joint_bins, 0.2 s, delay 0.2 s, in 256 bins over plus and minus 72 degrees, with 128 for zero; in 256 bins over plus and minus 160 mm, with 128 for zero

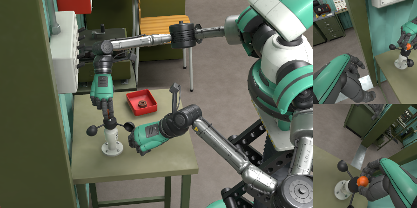R joints 74 29 -57 64 94 -80 -56, 587 -109 177, -1 0 -100, 12 99 0, 22, tips 15 30 124, 24 67 125, 7 67 125, -10 43 56, -22 42 51. L joints 57 62 -45 122 66 -67 60, 487 145 248, -2 -42 -91, -100 2 1, 44, tips 15 -6 124, 15 -87 126, 6 -44 74, -10 -40 66, -21 -40 59. Torso joints 285. Base. Camera 588 1137 1176, -10 -78 -62, -99 14 0

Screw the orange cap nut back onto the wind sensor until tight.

128 128 128 128 128 128 128 17 128 129 128 128 128 128 127 127 128 128 128 128 128 128 128 128 128 128 128 128 128 128 119 128 128 128 128 128 128 128 128 128 128 128 128 128 128 128 128 128 128 128
